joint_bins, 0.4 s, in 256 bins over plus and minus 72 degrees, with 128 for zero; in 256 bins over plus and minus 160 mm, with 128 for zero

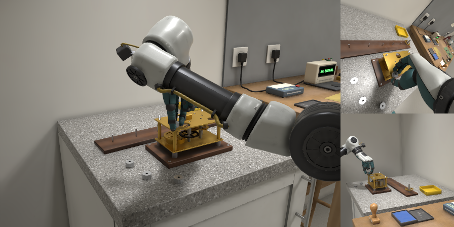R joints 28 -6 84 -42 -101 69, 507 -288 976, 1 1 -100, 19 -98 -1, 22, tips 15 28 125, 24 65 126, 6 65 125, -10 40 66, -22 40 59. Torso joints 440. Base. Camera 198 306 1227, 45 -83 -32, -88 -48 0

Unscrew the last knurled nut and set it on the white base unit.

131 128 123 127 123 138 0 128 131 128 128 125 128 128 124 128 128 128 128 128 128 128 128 128 128 128
